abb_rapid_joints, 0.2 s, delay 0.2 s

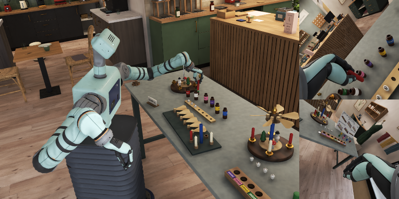R joints -20 75 67 110 125 -115 45, 320 -545 311, 0 1 -100, 100 -8 0, 0, tips 12 36 104, 18 44 105, 3 41 105. L joints 33 61 1 103 79 -113 78, 530 445 180, 0 -1 -100, -90 -44 0, 5, tips 12 -29 104, 18 -48 106, 3 -45 105. Torso joints 228. Base. Camera 602 -1241 928, -21 87 -45, 98 19 -10
T_ROB_R: MoveAbsJ [-19.9,74.9,67.1,110.1,125.0,-115.2,45.1], vmax, fine, tool0;
T_ROB_R: g_MoveTo 0.0;
T_ROB_R: Set_thumb [12.5,36.2,104.1];
T_ROB_R: Set_index [17.9,44.3,105.0];
T_ROB_R: Set_middle [3.2,41.3,105.2];
T_ROB_L: MoveAbsJ [32.6,61.1,1.0,103.0,78.6,-112.7,78.0], vmax, fine, tool0;
T_ROB_L: g_MoveTo 5.3;
T_ROB_L: Set_thumb [11.8,-28.9,104.4];
T_ROB_L: Set_index [17.9,-48.3,106.3];
T_ROB_L: Set_middle [3.3,-45.2,104.6];
Set_torso [228.4];
Set_base [0.0,0.0,0.0];

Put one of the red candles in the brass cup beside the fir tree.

T_ROB_R: MoveAbsJ [-19.8,74.8,67.0,110.1,124.9,-115.2,45.1], vmax, fine, tool0;
T_ROB_R: Set_thumb [12.7,39.9,102.8];
T_ROB_R: Set_index [17.6,41.9,104.1];
T_ROB_R: Set_middle [3.4,40.0,104.5];
T_ROB_L: MoveAbsJ [27.8,64.5,8.7,92.8,75.5,-106.9,70.0], vmax, fine, tool0;
T_ROB_L: g_MoveTo 0.0;
T_ROB_L: Set_thumb [14.8,-43.6,99.4];
T_ROB_L: Set_index [16.6,-36.2,102.0];
T_ROB_L: Set_middle [3.5,-43.1,103.5];
